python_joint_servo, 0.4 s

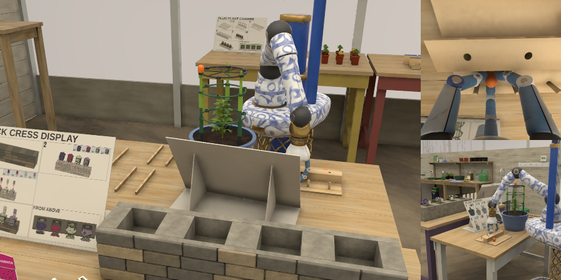R joints -29 50 15 102 -22 31 -23, 415 304 23, -1 1 -100, 17 99 1, 15, tips 0 -16 146, 14 8 146, -13 7 146. Torso joints 482. Base. Camera 1744 838 769, -76 -53 -39, -57 82 0
arm.servo_j([-0.498, 0.870, 0.267, 1.777, -0.376, 0.546, -0.399])
arm.gripper.move(0.015)
arm.move_thumb(0.000, -0.016, 0.146)
arm.move_index(0.014, 0.008, 0.146)
arm.move_middle(-0.013, 0.007, 0.146)
torso.move(0.482)
base.move(0.000, 0.000, 0.000)

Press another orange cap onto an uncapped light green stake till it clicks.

arm.servo_j([-0.496, 0.861, 0.271, 1.779, -0.374, 0.553, -0.401])
arm.gripper.move(0.000)
arm.move_thumb(0.000, -0.003, 0.140)
arm.move_index(-0.003, -0.002, 0.137)
arm.move_middle(0.001, 0.000, 0.137)
